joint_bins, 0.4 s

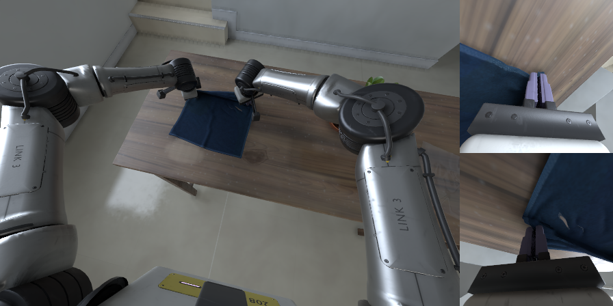R joints 95 -1 -122 61 -87 55 -150, 663 28 29, 32 0 -95, -54 82 -18, 4. L joints 91 37 -112 84 64 -64 -5, 660 272 26, 41 20 -89, 79 41 45, 3. Torso joints 305. Base. Camera 215 11 568, 35 7 -93, 20 -98 0

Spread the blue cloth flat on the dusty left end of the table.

128 128 128 128 128 128 128 1 128 127 129 126 132 128 125 0 128 128 128 128
